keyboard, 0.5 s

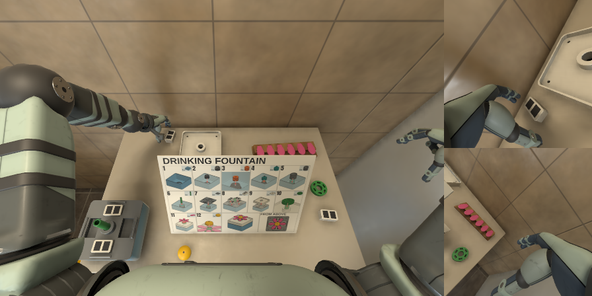R 447 385 219, 0 100 0, 0 0 100, 81, tips 13 -11 103, 20 89 104, 5 90 105, -8 34 56. L -240 625 477, 0 100 1, -27 1 -96, 72, tips 12 3 105, 20 -81 106, 6 -82 105, -8 -34 55. Base. Head 0 57. Camera 700, 0 84 54, 100 0 0

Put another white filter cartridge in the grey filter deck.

L> d8 f6 w22 q5
